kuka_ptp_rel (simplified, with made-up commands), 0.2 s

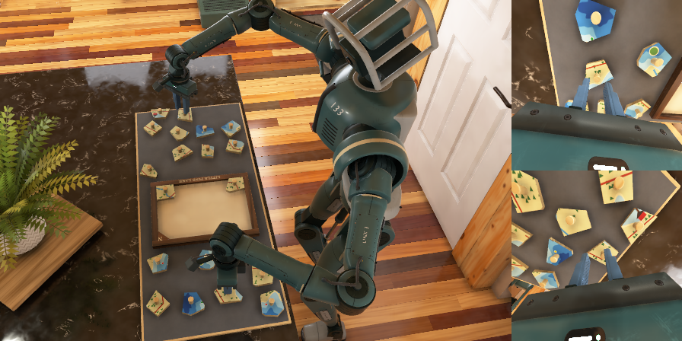R joints 101 35 -118 69 -73 73 -24, 576 -261 71, 1 2 -100, 81 -59 0, 27. L joints 40 74 -38 107 -101 96 28, 401 407 70, 0 0 -100, 3 -100 0, 26. Torso joints 460. Base. Camera 363 1033 1236, -2 -66 -75, -100 1 2

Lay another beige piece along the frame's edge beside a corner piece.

R: PTP_REL {A1 -0.07, A2 1.45, A3 -0.17, A4 -0.33, A5 -0.29, A6 0.51, A7 -1.64}
